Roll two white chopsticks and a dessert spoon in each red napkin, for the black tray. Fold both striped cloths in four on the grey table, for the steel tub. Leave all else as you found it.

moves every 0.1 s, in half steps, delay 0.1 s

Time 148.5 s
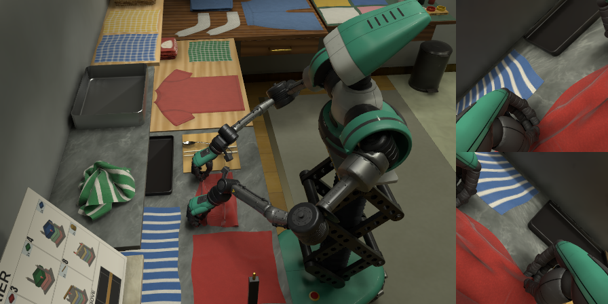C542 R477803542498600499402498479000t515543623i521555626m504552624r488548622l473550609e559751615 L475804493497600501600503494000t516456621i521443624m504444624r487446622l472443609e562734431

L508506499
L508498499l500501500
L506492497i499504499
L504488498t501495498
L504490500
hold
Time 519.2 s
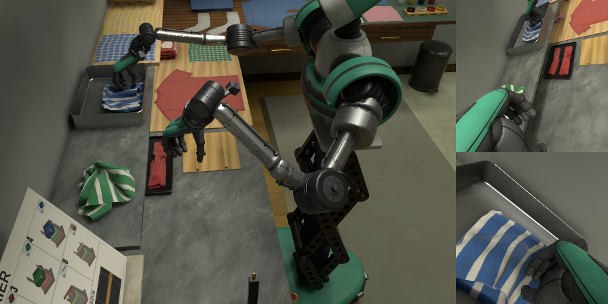C542 R410716570505600501401505490014t515532624i521562625m504562625r487562621l472564610e516680597 L479679442508599493576489436045t515483624i521423625m504423625r487423622l472421610e559679409

Ri500501501
Rm500501500
Rt500499500i501503501m500502500r500501500l500501500
R508494501500504500500
R508482501498508500500m500502500
R508472499498508502500t500498500i500504500m500503500r500502500l500502500
R510470499500508502500i499500499m500501500r500501500l500501500
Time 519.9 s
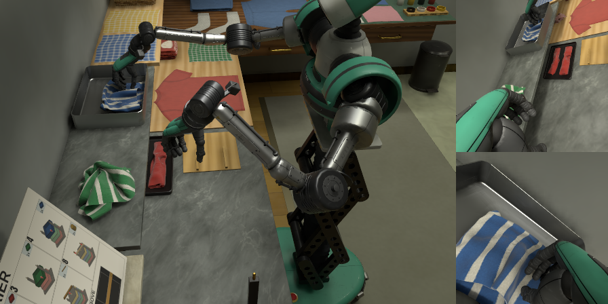C542 R410713571505600500400505494018t515531624i522564626m504563625r487563621l472565610e516679597 L479679442508599493576489436045t515483624i521423625m504423625r487423622l472421610e559679409

R510478495498516504500t500496500i499502499m500503500r500504500l500504500
R509490491496524504500t500498500i499500500m500501500r500502500l500501500
R507498491496530504500t500495500i500504500m500505500r500505500l500505500
R507498491496530504500t500498500i500501500m500501500r500501500l500501500
R507498493494530505500t500494500i500506500m500506500r500506500l500506500
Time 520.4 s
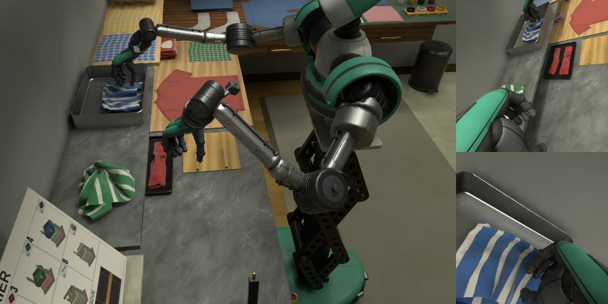C542 R410709569501600498401502513026t515527624i521567625m504568625r487568621l472569610e516680596 L479679442508599493576489436045t515483624i521423625m504423625r487423622l472421610e559679409

R507496493494532505500t500499500i500501500m500501500r500501500l500501500
R507496493496532504500t500494500i500506500m500506500r500506500l500506500
R507496491497530506500t500499500i500501500m501500500r500501500l500501500
R507498491496530504500t500494500i500506500m500506500r500506500l500506500
R507498491496530504500t500499500i500501500m500501500r500501500l500501499
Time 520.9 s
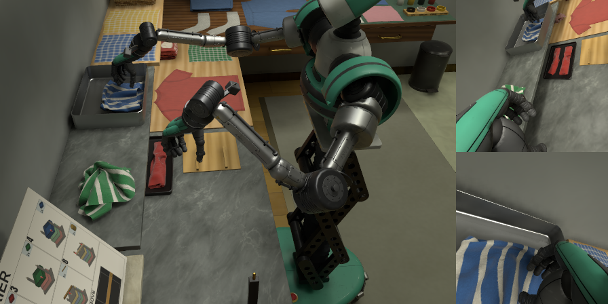C542 R410708567495600494409498541035t515522624i521572626m504572625r487573621l472574610e515680593 L479679442508599493576489436045t515483624i521423625m504423625r487423622l472421610e559679409

R509498491496530504500t500494500i500506500m500506500r500506500l500506499
R509498493494530505500t500499500i500501500m500501500r500501500l500501500
R507498493494530505500t500494500i500506500m500506500r500506500l500506500
R507498491496530504500t500499500i500501500m500501500r500501500l500501500
R509498491496532504500t500494500i500506500m500506500r500506500l500505500
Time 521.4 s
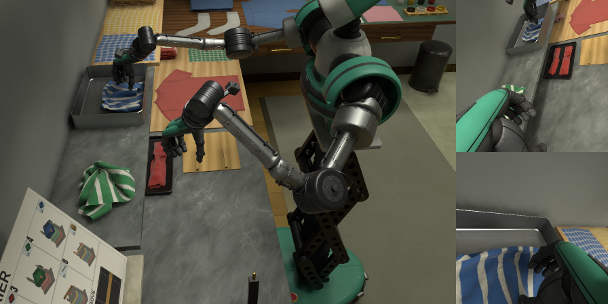C542 R410707564489599492424497565046t514517624i521578626m504578626r487578621l472580609e514679587 L479679442508599493576489436045t515483624i521423625m504423625r487423622l472421610e559679409

R511498491496532504500t501499500i500501500m500500499r500501500l500501500
R511498491496530504500t501494500i500506500m500505500r500506500l500505500
R511498493496530504500t500492500i500507500m500507500r500507500l501504500
R512506497498520504500
R512520501
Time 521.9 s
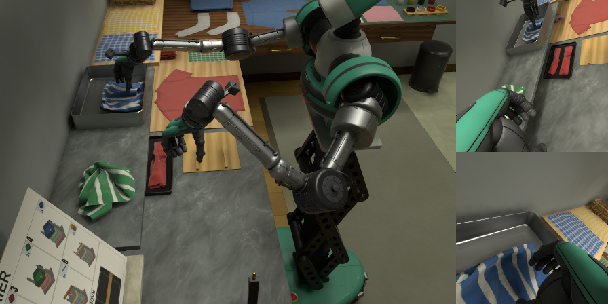C542 R409706562483598492443497582058t515511625i521584626m504583625r487584621l472586609e513676580 L479679442508599493576489436045t515483624i521423625m504423625r487423622l472421610e559679409

R512528505
R512530503498500500500l500501500
R512528503
R512526501
R512518503l499502500
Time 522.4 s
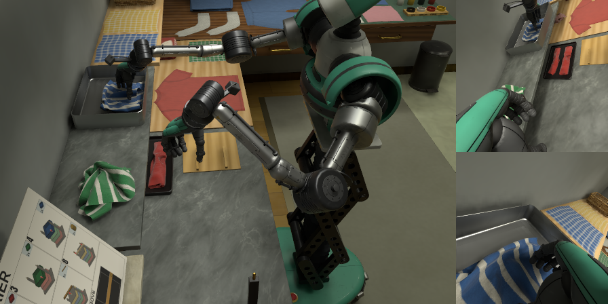C542 R409713562482598492446497584066t515506624i521587626m504587625r487588621l473588609e514678580 L479679442508599493576489436045t515483624i521423625m504423625r487423622l472421610e559679409

hold
hold
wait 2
Rt501500500
R510502501
R510504501t501501500
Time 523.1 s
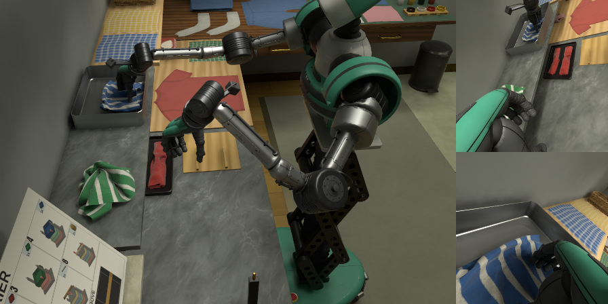C542 R409715562482598492446497584067t515506624i521587626m504587625r487588621l472590609e514679580 L479679442508599493576489436045t515483624i521423625m504423625r487423622l472421610e560679409

Rt500501500
R512504503
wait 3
Rt500498500i500502500m500502500r500502500l500502499
R511504505t500497500
Rt500495500i500504500m500505500r500504500l500504499
R509504507t500495500m500505500
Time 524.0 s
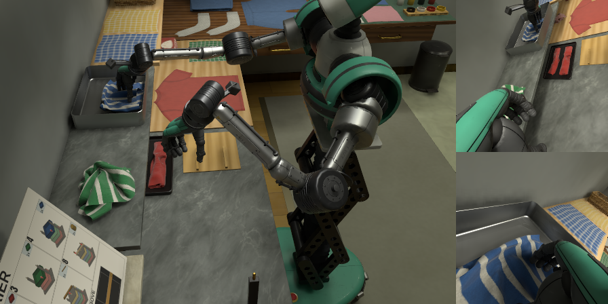C542 R409715562482598493446497584068t515506624i521589626m504588625r487589621l473589609e514679579 L479679442508599493576489436045t515483624i521423625m504423625r487423622l472421610e559679409

R509504507t500493499i500504500m500507500r500505500l499505498
R509504507t500493499m500506500r500504500l500503499
R511504507t500492499i500504500m500507500r500506500l500503499
R511504507m500506500
R511506507t499494500i500504500m500507500r500506500l500503499
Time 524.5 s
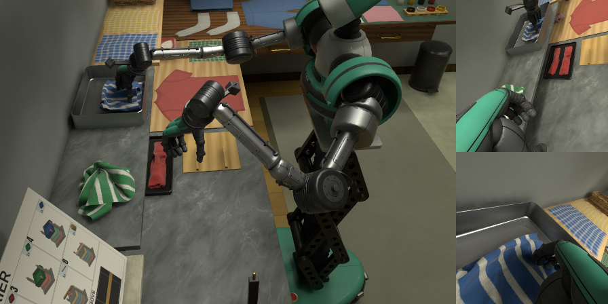C542 R409715562482598493446497584082t515498624i521594626m504595625r487595621l472596607e514678579 L479679442508599493576489436045t515483624i521423625m504423625r487423622l472421610e559679409

R511504507
R511504507t500495500i500503500m500507500r500505500l500503498
R511504507t500497500
R511504507t500496499i500503500m500506500l500504498
R511506507t500498499r500499500
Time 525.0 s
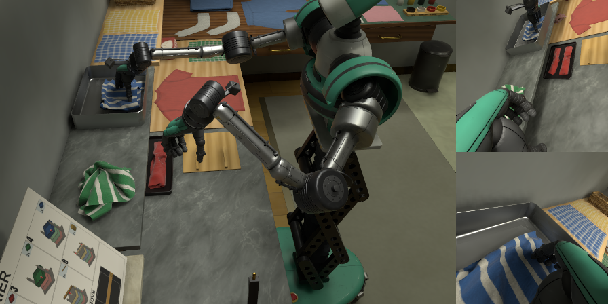C542 R408715563482598493446497584095t515491624i521599626m504602625r487603621l473597606e514678579 L479679442508599493576489436045t515483624i521423625m504423625r487423622l472421610e559679409

R513504507r500499500l499504498
Rt500499500
Rm500502500
Rt499501500
Rm499501500
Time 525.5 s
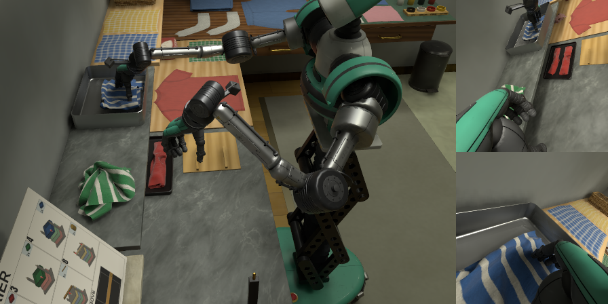C542 R408715564482598493446496584096t515490624i521601626m504604625r487602621l473599605e513678579 L479679442508599493576489436045t515483624i521423625m504423625r487423622l472421610e560679409

R514500505t499501500
R514490505m499500501
R514480503t500501501m500499500
R514472501m500498500
R516470501m500498500
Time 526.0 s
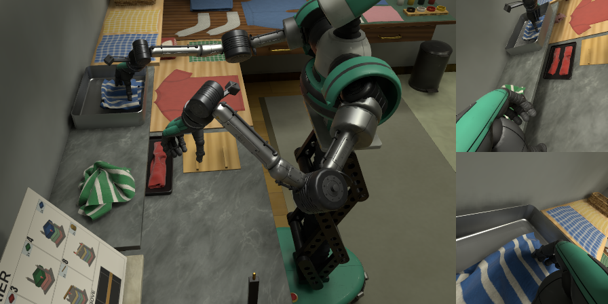C542 R408713564482598493446497584096t514491624i521601626m504604626r487602621l472599605e513677580 L479679442508599493576489436045t515483624i521423625m504423625r487423622l472421610e559679409

R516470501m500498500
R516470501500494500500t500505500i500496500m500496500r500496500l500499501
R516464503502484500500m500496500
R518458504504478500500t500505500i500496500m500495500r500495500l500496502
R520454504506474499500t500504500i500497500m500495500r500495500l500498501
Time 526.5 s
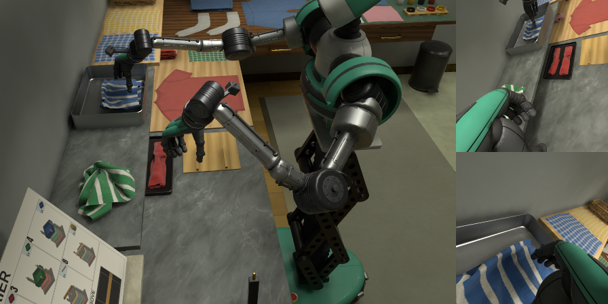C542 R410704564483598492440496580087t515496624i521597626m504599625r488599621l473598606e513676582 L479679442508599493576489436045t515483624i521423625m504423625r487423622l472421610e559679409

R520452504506472499500t500505500i500497500m500495500r500494500l500498501
R518452502504474498500t500505500i500497500m500495500r500495500l500496502
R518458500504474498500t500505500i500497500m500495500r500495500
R518470500506472497500t500505500i500497500m500495500r500495500l500496502
R520480502506472497500t500505500i500497500m500495500r500495500l500496501
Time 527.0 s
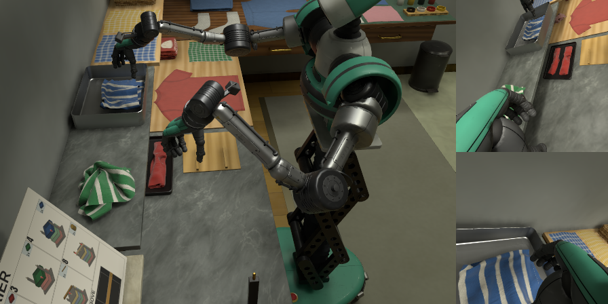C542 R413691564487599494420493560072t515504624i521592626m504590625r488590621l472593608e514677591 L479679442508599493576489436045t515483624i521423625m504423625r487423622l472421610e559679409

R520484502506474499500t500504500i500497500m500495500r500496500l500496501
R520486504508474499500t500504500i500497500m500495500r500496500l500495500
R520486502508472497500t500504500i500497500m500496500r500497500l499499499
R520484502506472497500t500504500i500493500m500496500r500496500l499501499
R520484500506472497500t500504500i500497500m500497500l499503498
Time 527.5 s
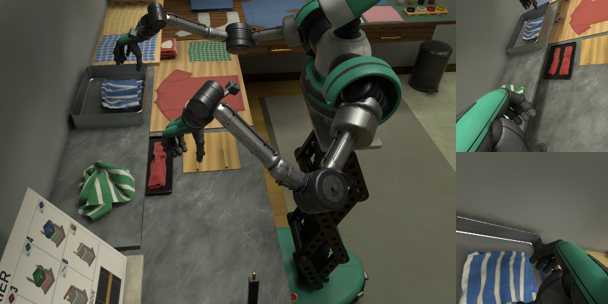C542 R418687564490599498408491538060t515510624i521587626m504584625r488584621l473583611e515678597 L479679442508599493576489436045t515483624i521423625m504423625r487423622l472421610e559679409

R520484502506472497500t500504500i500497500m500496500r500496500l499503498e497484506
R520484502506472497500i500496500l499503498
R518486502506478499500l499508498
R512492501504488500500
Rt500502500i500500499m500499500
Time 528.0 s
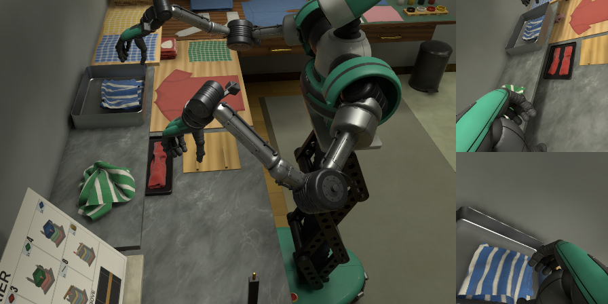C542 R421683565491600502402491518052t515514624i521581626m504580625r488580621l473586610e516678602 L479679442508599493576489436045t515483624i521423625m504423625r487423622l472421610e559679409

Rt501507499i500498499m500498499
Rt500501500i500499500m500499500l500495500
R507500493498496502500t500499500m500501500l500492500
R512500479498484504500m500501500l500493500
R517500464497474506500t500498500
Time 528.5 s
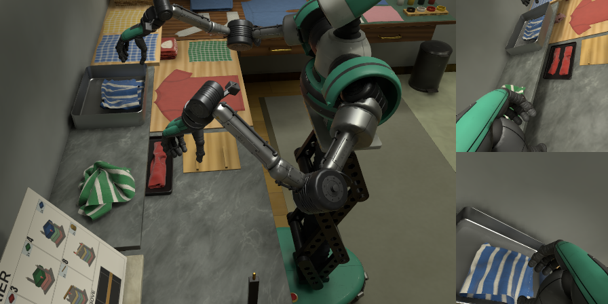C542 R421683564491600501402491515049t515516624i521580626m504579625r488580621l473584609e517678602 L479679442508599493576489436045t515483624i521423625m504423625r487423622l472421610e559679409

R516502458497468508500
R516502458497468508500
R516502458497470508500
R516500458497470508500
R516502460499468506500
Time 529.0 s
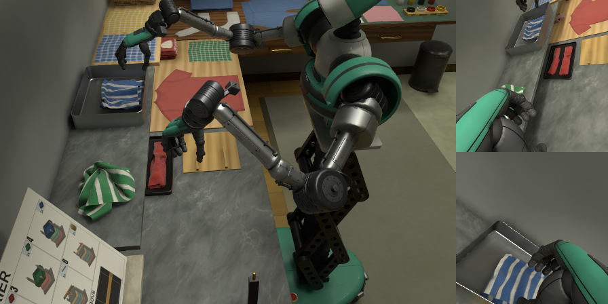C542 R424683552484599495402484487050t515514624i521580626m504579625r488580621l473582609e518682603 L479679442508599493576489436045t515483624i521423625m504423625r487423622l472421610e559679409

R516500460497468506500
R516500458497470508500
R516502458497470508500
R516502458497470508500
R514500461497470508500
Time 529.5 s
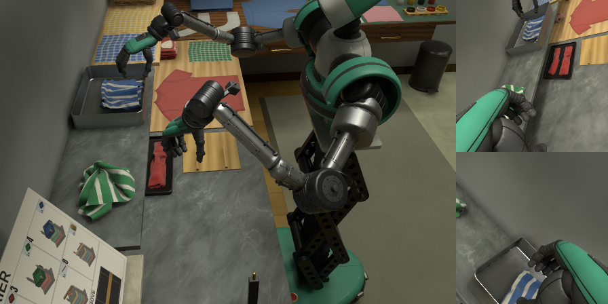C542 R428683540479597487413476458050t515514624i521580626m504579625r488580621l473582609e519686602 L479679442508599493576489436045t515483624i521423625m504423625r487423622l472421610e559679409

R514500461497468508500
R516502460497468506500
R516502460497470506500
R513500465499474506500
R508500481498486504500
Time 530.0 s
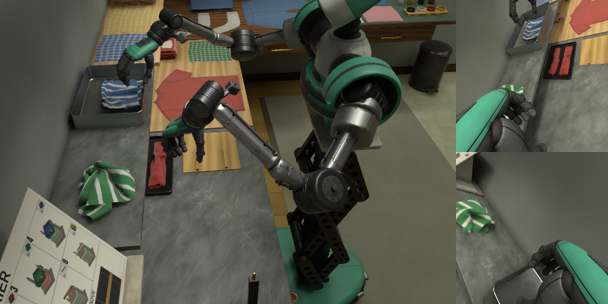C542 R430683530478595480428470438050t515514624i521580626m504579625r488580621l473582609e519687600 L479679442508599493576489436045t515483624i521423625m504423625r487423622l472421610e559679409

R506500495
R506502501
hold
hold
L504502504 B500502500
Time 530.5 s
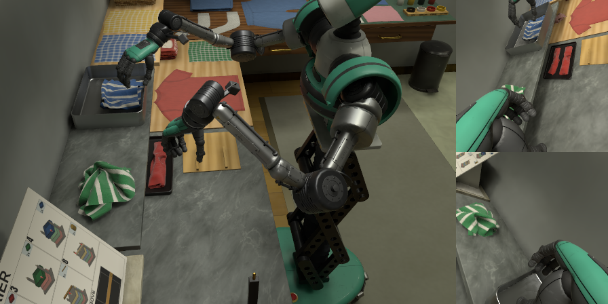C542 R431683528478595479430469435050t515514624i521580626m504579625r488580621l473582609e519687599 L479679442508599493576489436045t515483624i521423625m504423625r487423622l472421610e559679409

L505502508 B500504500
L503502512 B500506500
L503502514 B500508500
L502502520 B500511500
L502502524 B500513500
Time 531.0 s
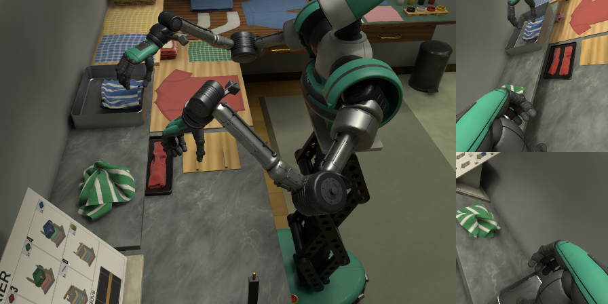C542 R431683525478595479430469435050t515514624i521580626m504579625r488580621l473582609e519687597 L479679442508599493576489436045t515483624i521423625m504423625r487423622l472421610e559679408

L502502526 B500514500
L503502528 B500514501
L501502530 B500515501
L501500532 B500516500
L501500532 B500516500
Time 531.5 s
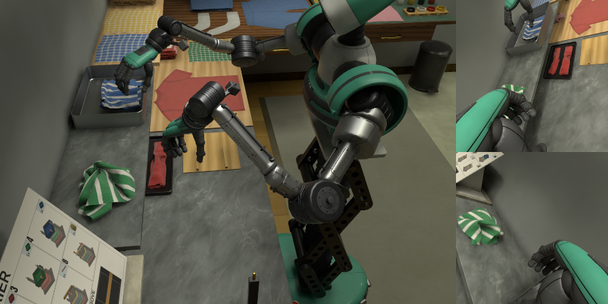C542 R432683516478595479430469435050t515514624i521580626m504579625r488580621l473582609e520687588 L479679442508599492576489436045t515483624i521423625m504423625r487423622l472421610e556680401

L503502530 B500515500
L503502528 B500515500
L503500528 B500514500
L502500526 B500512501
L502502522 B500510501
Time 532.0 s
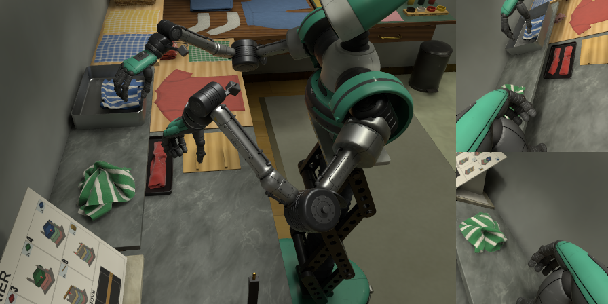C542 R432683509478595479430469435050t515514624i521580626m504579625r488580621l473582609e521687581 L479679441508599493576489436045t515483624i521423625m504423625r487423622l472421610e553680397

L502502520 B500509500
L501500514 B500507499
L503500508 B500504500
hold
hold
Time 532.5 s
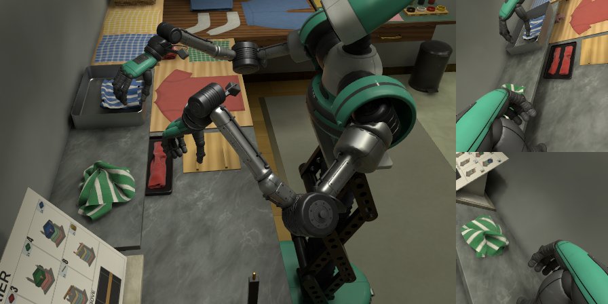C542 R433683505478595479431469435050t515514624i521580626m504579625r488580621l473582609e521687577 L479679441508599493576489436045t515483624i521423625m504423625r487423622l472421610e552681395

L504500504
hold
hold
hold
L506502499
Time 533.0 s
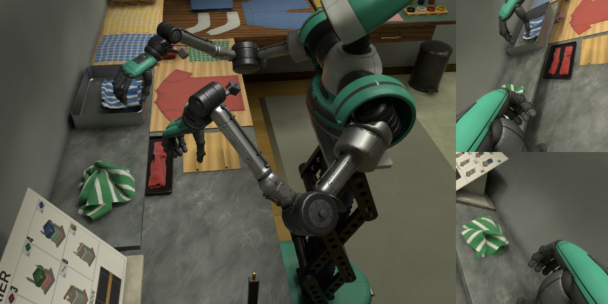C542 R433683506478595479431469435050t515514624i521580626m504579625r488580621l473582609e521687577 L479679442508599493576489436045t515483624i521423625m504423625r487423622l472421610e552681395

L504502504 B500501500
L505502508 B500503500
L505500512 B501506500
L505502514 B501508500
L505502516 B502510500
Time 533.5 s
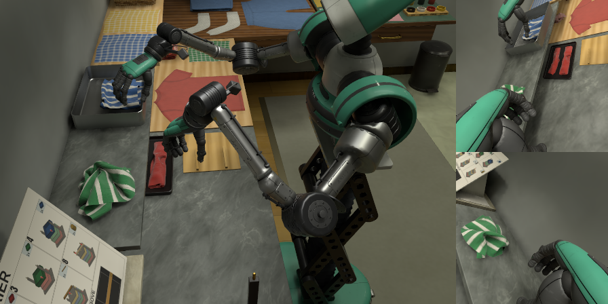C542 R433683505478595478431469435050t515514624i521580626m504579625r488580621l473582609e521687576 L479679442508599492576489436045t515483624i521423625m504423625r487423622l472421610e551681394

L506502522 B502512499
L506500526 B502513499
L505502528 B502514500
R506500501 L507502532 B502515500
L507500532 B502516500
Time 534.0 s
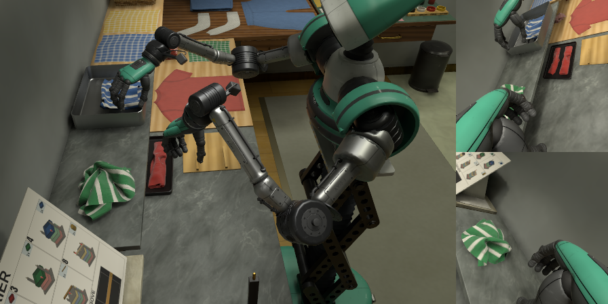C542 R432683497478595479430469435050t515514624i521580626m504579625r488580621l473582609e521687570 L479679442508599493576489436045t515483624i521423625m504423625r487423622l472421610e548681390

L507500528 B502516499
L507500528 B503515500
L507502528 B502514500
L504502526 B502513500
L506500524 B502511499
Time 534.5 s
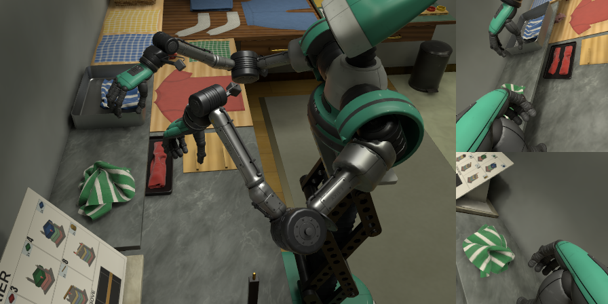C542 R432684488478595479430469435050t515514624i521580626m504579625r488580621l473582609e520687560 L479680441508599493576489436045t515483624i521423625m504423625r487423622l472421610e544682384

L506500520 B502509500
L505502516 B501507500
L505500512 B500505500
hold
L504500504
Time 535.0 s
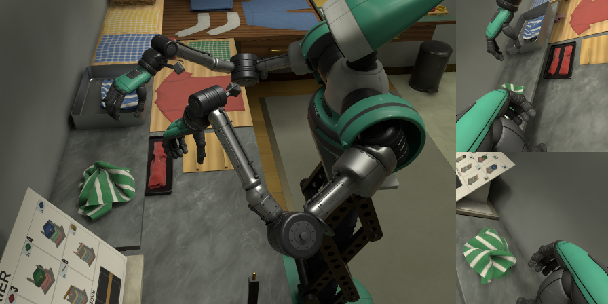C542 R432683485478595479430469435050t515514624i521580626m504579625r488580621l473582609e520687557 L479679441508599493576489436045t515483624i521423625m504423625r487423622l472421610e542682383

hold
hold
hold
hold
hold
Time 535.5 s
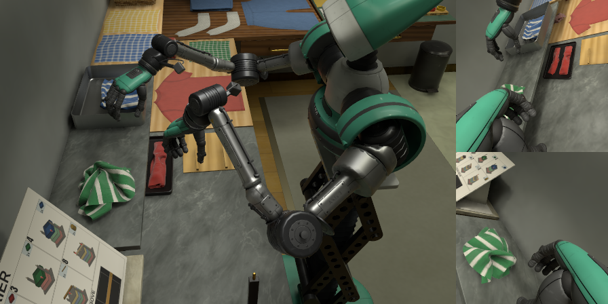C542 R432683486478595479430469435050t515514624i521580626m504579625r488580621l473582609e520687557 L479679442508599493576489436045t515483624i521423625m504423625r487423622l472421610e542682383

hold
hold
R488522497504510496500t500501500i500499500m500499500r500499500l500499500 L504502502
R469542491507520489500t500503500i500498500r500496500l500496500
R461550486509524487500t500509499i500495499m500498500
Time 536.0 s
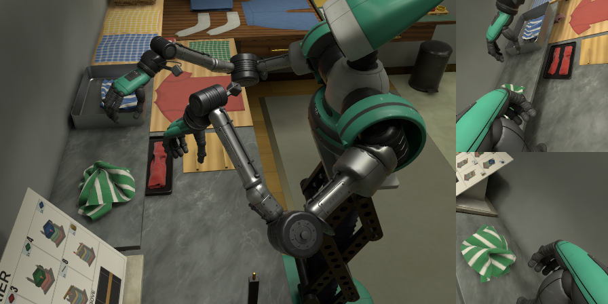C542 R430686485479596481427472438049t515515624i521579626m504579625r488580621l473582609e520687556 L479679442508599493576489436045t515483624i521423625m504423625r487423622l472421610e542682383

R458550484511526487500t500504500i500495500m500496500r500496500l500496500
R461550486511526487500t500503500i500498500m500499500
R465546487509524489500t500499500i500499500m500499500
R477540490505516491500t500502500i500498500
R487534491503510494500t501508499i500495499m500498500
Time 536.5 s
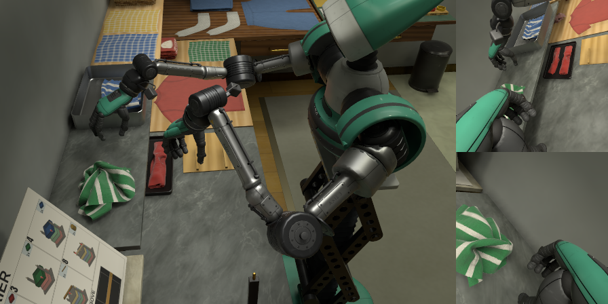C542 R418700482489599494412487455040t515520624i521574625m504576625r488575621l473577609e515681541 L479680441508599493576489436045t515483624i521423625m504423625r487423622l472421610e542682383

R493530491504506496500t500500501i500499500m500500501
R493528491504504496500t500497500i500501500m500498500
R495528488503504494500t499495501m500499500
R497530488503504494500
R499528490501504494500t500499500i500501500
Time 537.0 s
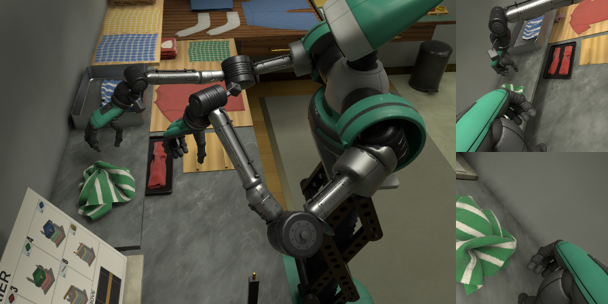C542 R414707479495600497409494458039t515520624i521574625m504575625r488575621l473577609e514677534 L479680441508599493576489436045t515483624i521423625m504423625r487423622l472421610e542682383

R506522495502504496500
R514512501502502498500
hold
hold
hold
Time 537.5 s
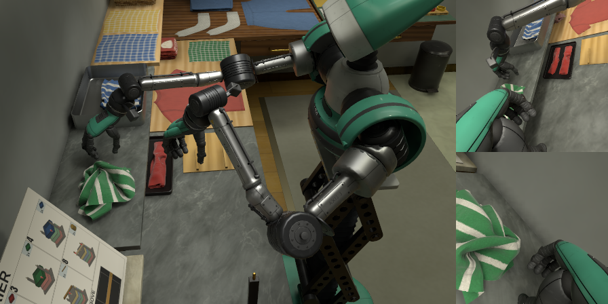C542 R412711477498600499408498460040t515519624i521574625m504575625r488575621l473577609e514672527 L479680441508599493576489436045t515483624i521423625m504423625r487423622l472421610e542682383

hold
hold
R518498504 L504504500
Re498480480 L504510500e491512511
L504518500e489520513
R519498508e498496480 L504526502e489528513
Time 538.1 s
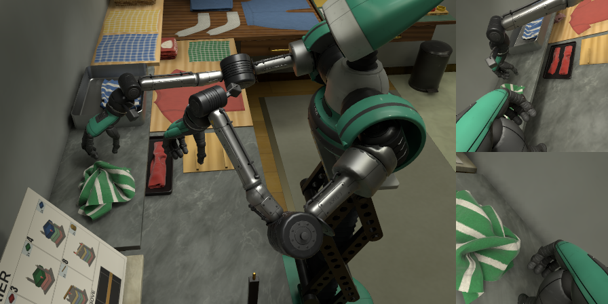C542 R412711477498600499409497460040t515519624i521574625m504575625r488575621l473577609e514671527 L479680441508599493576489436045t515483624i521423625m504423625r487423622l472421610e543683383

Re498496476 L502528502e489528511
R519500506e498502476 L504536500e489536511
R516496505e498502476 L504538500e487540511
Re498502476 L504540500e485542513
Re498502476 L504540500e487544511
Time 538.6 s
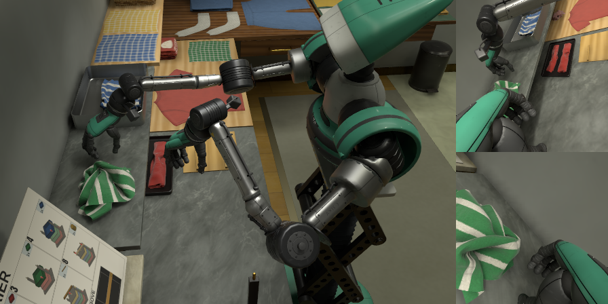C542 R412711477497600499408497460040t515519624i521574625m504575625r488575621l473577609e513677528 L479689441508599493576489436045t515483624i521423625m504423625r487423622l472421610e542692383

Re498502474 L504540502e487542511
R514498505e498502474 L504540502e487540511
Re498498474 L504536502e487536511
R514500505e500498476 L504530500e489532509
R514500505e500496476 L504524500e491524511
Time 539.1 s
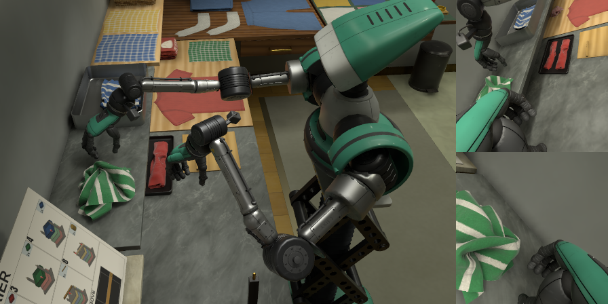C542 R412711477497600499408497460040t515519624i521574625m504575625r488575621l473577609e511683528 L479700441508599493576489436045t515483624i521423625m504423625r487423622l472421610e541704383

Re502492476 L504522500e491520511
R516502503 L504514502e491514511
L504508502
hold
hold
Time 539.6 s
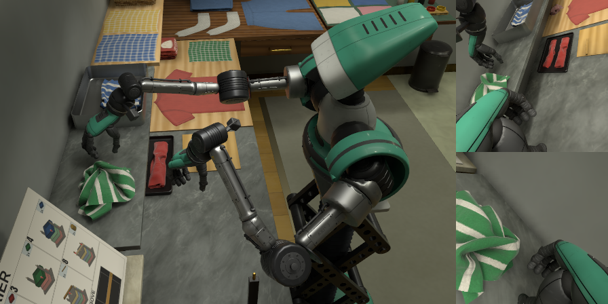C542 R412711477497600499408497460040t515519624i521574625m504575625r488575621l473577609e510685528 L479704441508599493576489436045t515483624i521423625m504423625r487423622l472421610e540709384

hold
hold
R512508495496502504500t500501500m500499500r500499500l500499500
R511512485497502508500t500503500i500499500r500498500l500498500
R508514481497500508500t501509499i500496500m500498500
R508512479495500509500t500501500i501500500m500499500r500498500l500498500 L504502500
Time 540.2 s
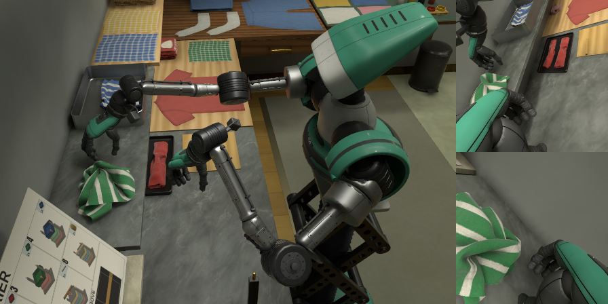C542 R412712475495600498408494461039t515520624i521574625m504574625r488575621l473576609e510687528 L479704441508599493576489436045t515483624i521423625m504423625r487423622l472421610e540709384

R508512479495502509500t500504500i500498500m500498500e504488478
R508512481497502508500t499497500m500499500e502484478
R509506487t500498500i500499500e506478473
R515506489
R517500490
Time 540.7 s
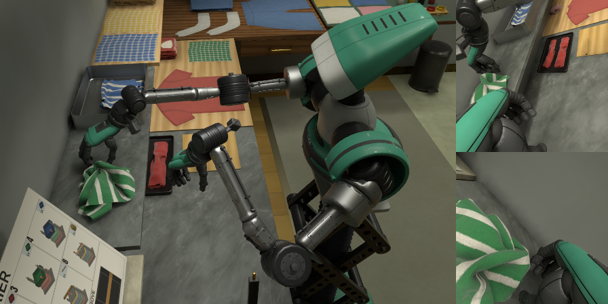C542 R410715469488599495408488462034t515522624i521572625m504572625r488573621l473574609e510688527 L479705441508599493576489436045t515483624i521423625m504423625r487423622l472421610e540709384

R519502490
R519504490
R517502490
R516502497
hold
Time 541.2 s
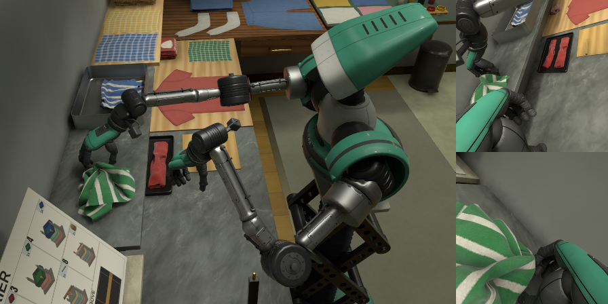C542 R411715465488599495409487462035t515522624i521572625m504572625r488573621l473574609e511687525 L479705441508599493576489436045t515483624i521423625m504423625r487423622l472421610e540709384

hold
hold
hold
hold
R513498509492502499500e501480488
R511496513486506497500r500498500l500498500e500480498
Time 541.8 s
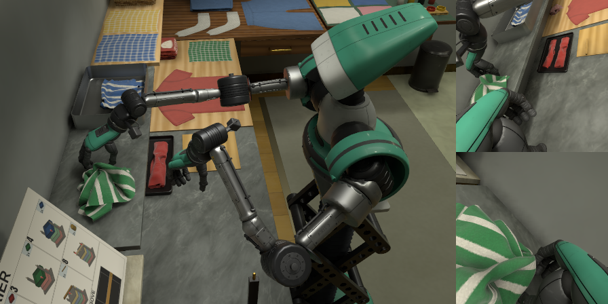C542 R411715465489599494408487462035t515522624i521572625m504572625r488573621l473574609e511687525 L479705441508599493576489436045t515483624i521423625m504423625r487423622l472421610e540709384

R508492519482508498500t500504500i500498500m500499500r500494500l500494500
R510494517482506496500t500509499i500496500m500498500
R509498515481506494500
R509496513482506496500t500497500i500501500m500500501r500504500l500504500
R507496513484508495500t500494501m500501500
